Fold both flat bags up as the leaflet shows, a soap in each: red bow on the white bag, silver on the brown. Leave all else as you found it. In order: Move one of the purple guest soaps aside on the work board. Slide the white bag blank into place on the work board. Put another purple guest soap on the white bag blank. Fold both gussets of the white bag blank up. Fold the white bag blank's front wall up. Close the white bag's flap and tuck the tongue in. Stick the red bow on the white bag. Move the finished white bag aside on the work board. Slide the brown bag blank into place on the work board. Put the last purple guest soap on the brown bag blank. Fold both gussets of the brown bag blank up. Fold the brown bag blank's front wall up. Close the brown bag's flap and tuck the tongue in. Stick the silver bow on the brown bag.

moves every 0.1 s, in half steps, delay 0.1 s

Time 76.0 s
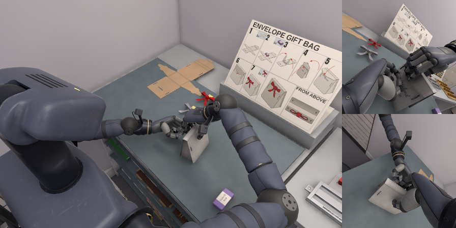C546 R507688400500600500419500558030t515525624i521570626m504570625r487569622l473569609e553657315 L498696407579526445443500418000t517460606i520449608m507456567r490459560l478460554e367684403

Rr500499500 Lt500498499i500502499
Rr500498499 Lm500500501r500500501l501500500
Ll501500501
Lt501499499
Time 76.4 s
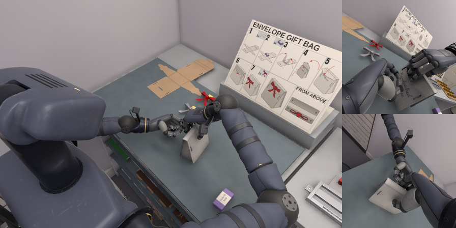C546 R508688399500600500418500558029t515525624i521569625m504570625r487568622l472566609e553657315 L497695408579526445443500418000t517460606i519449608m507456567r490459560l479460554e366682404

Rt500504499m500499500r500499500 L501500506502500501500
R501496498t500502500i500499500 L522502540513504520500t500502500i500497500m500500502r500500501l500500501
R500492500t500499500i500501500m500501500r500501500l500501500 L544504583528508542500t500509501i499488500r500500502l501501502
R497484505t500498500i500502500m500502500r500502500l500502500 L554502608536510552500t499514501i498484500m499499504l501502503
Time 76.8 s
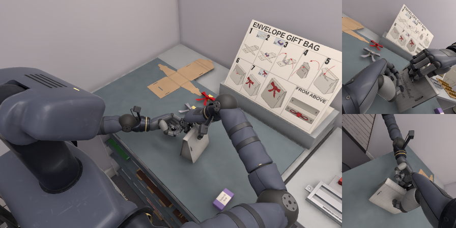C546 R508688399500600500418500558030t515525625i521569625m504569625r487568622l472566609e553657315 L500696414575537445441500419000t517462606i519447608m507456568r490459561l479460555e372678412

R493476507501500503500t500497500i500503500m500504500r500504500l500504500 L555502611536510554500t500513501i498485500m499500502r500500502l500502503
R497476501512498518500t500494500i500505500m500506500r500507500l500507500 L557500608535508556500t500508501m500501504r500500502l500500502
R506482494525498535500t500494500i500505500m500504500r500506500l500511500 L558500606538508555500t500503499r500500502
R516488489530500546500 L559504604538510555500r500500502l500499501
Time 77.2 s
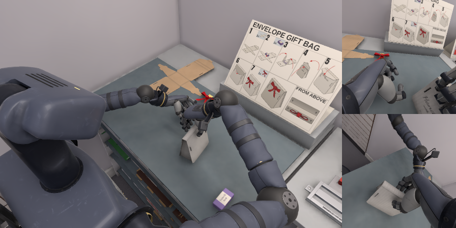C546 R506683400492599506418490557039t515520625i521574625m504575625r487574622l472572609e553660311 L511699438549575455436496423017t517476607i517430608m506456573r490459564l479461558e396669425

R518490490532500547500m500501500 L562506604536510554500m500500501l500500501e642438527
R514492493531500544500l500501500 L558506599536508552500r500501501
R513494494528500542500 L552506593535506549500r500501501
R512494493528500542500 L545508579530506543500
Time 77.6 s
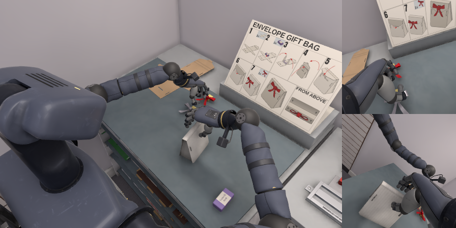C546 R509681399464590525426456551044t515517624i521576625m504576625r487576622l472579609e551670302 L521700458517595473433491426018t517476606i517430608m506457574r490459565l478461559e419659429

R514494493531500544500 L537506564525506535500
R510500495525500535500t500503500i500499500r500498500l500497500 L525506542518504524500
R504508498512500518500t501507499i500497500m500499500 L511504519
R497508501t500502500i500499500r500498500
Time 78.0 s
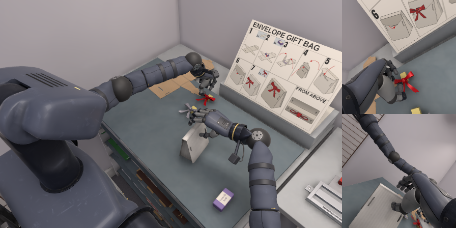C546 R511679399440567543445426539042t515519624i521575625m504576625r487575622l472577609e543683296 L528701472490599490433485427018t517476606i517430608m506456574r490460566l478461559e445647422

Rt500505500i500497500m500498500
R498502499500500500500t500499500i500499500m500500501
Rm500498500
hold
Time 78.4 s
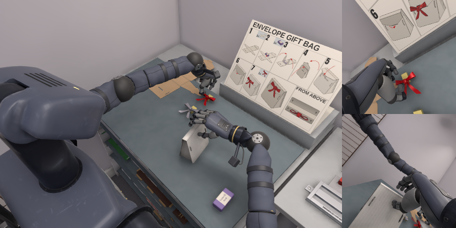C546 R510680399439567543445425538037t515522624i521573625m504575626r487574622l472576609e543683296 L527702473490599490433486427018t517476606i517430608m506456574r490460566l478461559e444648422

hold
R499500502t500499500 L497524501500498500500
L496544500
L497546498502498501500
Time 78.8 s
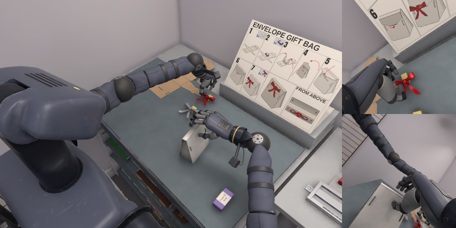C546 R510680399439567543445425538038t515521624i521573625m504573625r487574622l472576609e543683296 L527705473490599490434486426018t517476606i517430608m506456574r490460566l478461559e445650422

L497532498t500496500i500504500
L499516497500498500500t500495500i500505500
Li500505500
L500500500i501505500
